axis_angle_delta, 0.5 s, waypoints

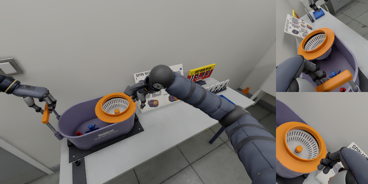R 503 -51 293, 0 0 -100, 91 42 0, 40, tips 15 20 124, 23 74 126, 6 75 125, -10 40 66, -21 39 59. L 511 368 281, -13 -4 -99, -32 95 0, 13, tips 15 -32 124, 24 -60 126, 6 -60 126, -10 -43 56, -22 -41 51. Base. Camera 134 -8 675, 76 -8 -65, -11 -99 0

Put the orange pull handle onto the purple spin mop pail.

right position: 0.0 0.0 0.0; gripper: 4.0; thumb: 0.0 0.0 0.0; index: 0.1 0.1 0.0; middle: 0.0 0.0 0.0; ring: 0.0 0.0 -0.1; little: 0.1 0.0 -0.1
left position: 0.0 -0.1 -3.6; gripper: 0.0; thumb: 0.2 -1.7 -0.6; index: -0.2 0.9 -0.3; middle: -0.1 1.0 -0.4; ring: 0.0 0.0 0.0; little: 0.1 0.1 0.0
base: 0.0 0.0 0.0
